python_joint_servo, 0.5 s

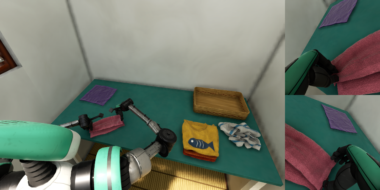R joints 65 55 -57 98 66 -58 17, 592 -204 855, -2 10 -100, 93 38 1, 59, tips 15 9 124, 21 84 125, 4 84 125, -12 85 121, -28 87 109. L joints 83 21 -86 101 35 -97 97, 530 5 841, 3 1 -100, -94 -35 -3, 1, tips 15 -35 126, 21 -52 126, 4 -51 127, -12 -47 122, -27 -49 109. Torso joints 201. Base. Camera -174 -298 1651, 78 -9 -62, -14 -99 -4
right.servo_j([1.142, 0.958, -0.990, 1.706, 1.159, -1.015, 0.299])
right.gripper.move(0.059)
right.move_thumb(0.015, 0.009, 0.124)
right.move_index(0.021, 0.084, 0.125)
right.move_middle(0.004, 0.084, 0.125)
right.move_ring(-0.012, 0.085, 0.121)
right.move_little(-0.028, 0.087, 0.109)
left.servo_j([1.449, 0.364, -1.494, 1.760, 0.618, -1.691, 1.691])
left.gripper.move(0.001)
left.move_thumb(0.015, -0.035, 0.126)
left.move_index(0.021, -0.052, 0.126)
left.move_middle(0.004, -0.051, 0.127)
left.move_ring(-0.012, -0.047, 0.122)
left.move_little(-0.027, -0.049, 0.109)
torso.move(0.201)
base.move(0.000, 0.000, 0.000)

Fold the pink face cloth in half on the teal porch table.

right.move_middle(0.004, 0.083, 0.125)
left.servo_j([1.431, 0.346, -1.503, 1.787, 0.603, -1.720, 1.725])
left.gripper.move(0.000)
left.move_thumb(0.021, -0.084, 0.098)
left.move_index(0.018, -0.026, 0.113)
left.move_middle(0.005, -0.036, 0.118)
left.move_little(-0.027, -0.050, 0.109)
